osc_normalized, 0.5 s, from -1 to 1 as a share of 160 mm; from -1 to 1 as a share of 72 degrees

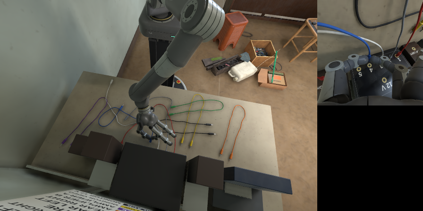R 643 77 46, 56 31 -77, -1 93 37, 4, tips 0 -17 159, 30 126 156, 0 10 161, -30 123 158. Base. Camera 817 158 863, -42 -10 -90, -22 98 0

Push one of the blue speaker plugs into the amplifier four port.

[0.204, 0.010, 0.012, -0.002, -0.013, 0.019, 1.00, 0.000, 0.000, 0.000, 0.000, 0.000, 0.000, 0.000, 0.000, 0.000, 0.000, 0.000, 0.000, 0.000, 0.000, 0.000]
